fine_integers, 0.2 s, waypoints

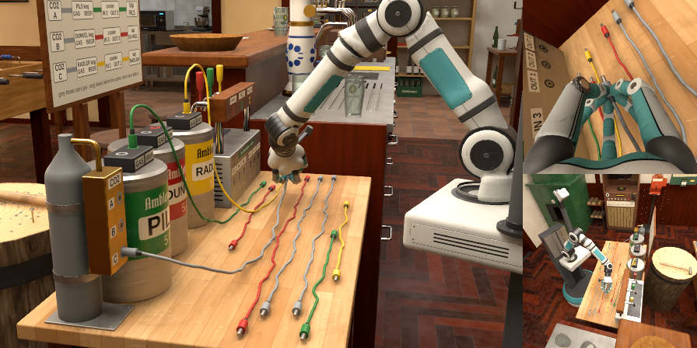R 635 -79 71, 33 -65 -68, -30 61 -73, 10, tips 0 -12 142, 12 -4 143, 10 9 143, -9 9 143, -11 -4 143. Base. Camera -281 1355 547, 56 -79 -27, -82 -58 0
63489,-7899,7113,-6241,26520,-11482,1006,0,-1219,14224,1158,-427,14275,1015,918,14316,-942,928,14320,-1089,-396,14288,0,0,0

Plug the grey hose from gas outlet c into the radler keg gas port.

63207,-7175,8917,-5297,26808,-10913,0,0,-680,13880,-120,-14,13467,-74,-58,13475,70,-159,13420,202,102,13447,-3,-7,0
